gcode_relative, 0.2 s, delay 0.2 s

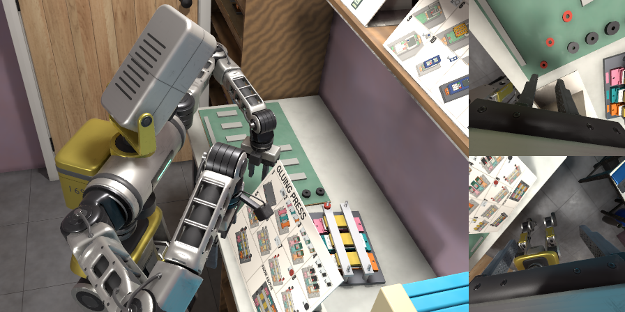R 307 -150 419, 0 0 -100, 0 -100 0, 110. L 264 344 143, 1 0 -100, 99 -14 0, 32. Base. Camera 492 -769 1211, -20 72 -66, 95 31 5

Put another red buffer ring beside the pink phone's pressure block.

T2 G91 G1 X-1.0 Y-1.1 Z-27.5 A0.2 B0.0 C7.1 S32.1
